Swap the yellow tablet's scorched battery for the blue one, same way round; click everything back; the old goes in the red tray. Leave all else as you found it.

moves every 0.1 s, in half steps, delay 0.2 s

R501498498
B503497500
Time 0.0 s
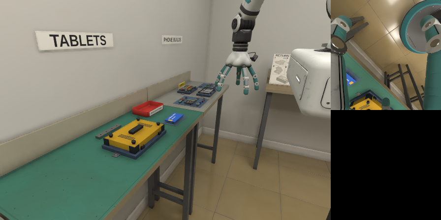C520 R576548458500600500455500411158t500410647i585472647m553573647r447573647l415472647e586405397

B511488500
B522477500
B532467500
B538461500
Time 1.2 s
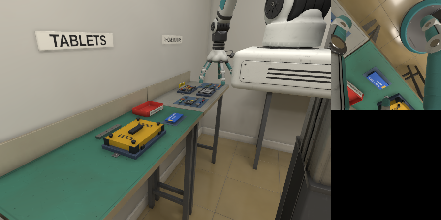C520 R564548498500600500455500411158t500410647i585472647m553573647r447573647l415472647e574405436

hold
hold
hold
hold
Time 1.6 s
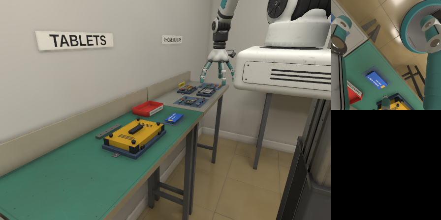C520 R564548497500600500455500411158t500410647i585472647m553573647r447573647l415472647e574405435

hold
R487502491500506500500t500501500i499500500m499499500r501499500l501500500
R472506484500514500500t500504500i496501500m497496500r503496500l504501500
R454512477500524500500t500508500i493502500m496494500r504494500l507502500
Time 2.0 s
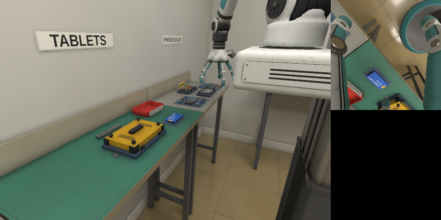C520 R563549497500600500454500411158t500410647i585472647m553572647r447572647l415472647e573405436

R443514472500532500500t500510500i491503500m495493500r505493500l509503500
R438516468500536500500t500510500i490503500m494492500r506492500l510503500
R438516468502536501500t500508500i490504500m494492500r506492500l510504500
R438516468502536501500t500506500i490504500m494491500r506491500l510504500
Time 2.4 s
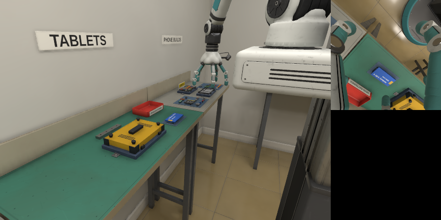C520 R549552491501600500433500426138t500423647i573476647m545562647r455562647l427476647e568406435

R437516469500536500500t500505500i490504500m494491500r506491500l510504500
R437516469499536502500t500506500i490503500m494491500r506491500l510503500
R437516469499536502500t500506500i490503500m493491500r506491500l510503500
R439516469502538501500t500508500i489503500m493491500r507491500l511503500
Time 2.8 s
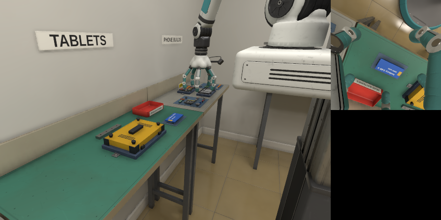C520 R537556485501600500417500444119t500430647i562480647m539553647r461553647l438480647e560407435

R439516469502538501500t500508500i489503500m493491500r507491500l511503500
R438516468499536502500t500509500i489503500m493491500r507491500l511503500
R437516469499536502500t500509500i489504500m493491500r507491500l511504500
R439516469500538500500t500508500i489504500m493491500r507491500l511504500
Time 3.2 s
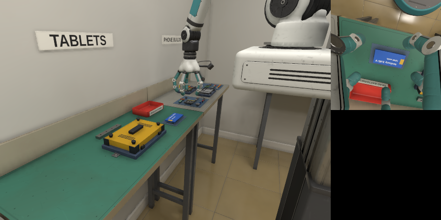C520 R523559479500600500405500468094t500440647i550484647m531542647r469542647l450484647e552410434

R439516469502538501500t500509500i489504500m493490500r507490500l511504500
R439516469500536503500t500510500i489504500m493490500r507490500l511504500
R438516468499536502500t500511500i489504500m493490500r507490500l511504500
R437516469500536500500t500511499i489504499m493491499r507491499l511504499
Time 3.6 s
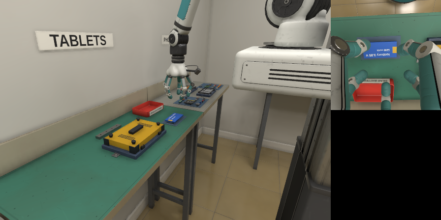C520 R510563473500600500400500496068t500451647i537488647m522531647r477531647l463488647e544413432

R439516469500536500500t500511499i489503499m493491499r507491499l511503499
R438516471500538503500t500511500i494502500m497495500r504495500l506502500
R439516469500538503500t500511500i495501500m497496500r503496500l505501500
R438516471499536502500t500511500i496501500m498497500r502497500l504501500
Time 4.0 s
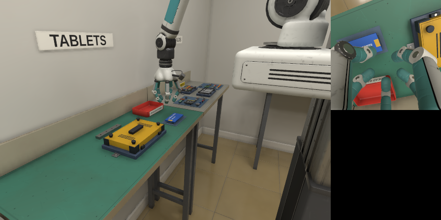C520 R494568466500600500404500526040t500467647i525492647m515521647r485521647l475492647e535417430

R438516471500536500500t500503499i498501499m499498499r501498499l502501499
R439516469500536500500t500510495i483506491m489485491r511485491l517506491
R439516469499536502500t500501500i499500500m499499500r501499500l501500500
R439516469499536502500t500502502
